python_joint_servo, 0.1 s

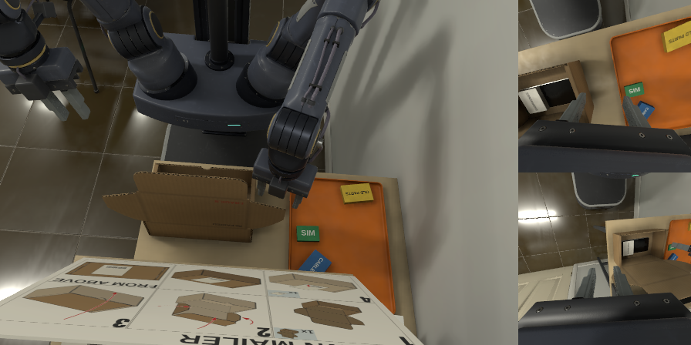R joints -11 14 2 66 -8 99 11, 451 -203 284, 5 23 -97, -1 97 23, 31. L joints -12 27 2 82 -21 76 0, 498 177 111, 0 -1 -100, 32 95 -1, 65. Torso joints 363. Base. Camera 896 111 890, -50 3 -87, -5 100 6
right.servo_j([-0.196, 0.238, 0.033, 1.158, -0.139, 1.722, 0.195])
right.gripper.move(0.031)
left.servo_j([-0.201, 0.467, 0.027, 1.435, -0.358, 1.335, 0.006])
left.gripper.move(0.065)
torso.move(0.363)
base.move(0.000, 0.000, 0.000)

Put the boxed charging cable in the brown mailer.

right.servo_j([-0.197, 0.239, 0.033, 1.157, -0.139, 1.723, 0.196])
left.servo_j([-0.097, 0.466, 0.019, 1.395, -0.367, 1.337, -0.202])
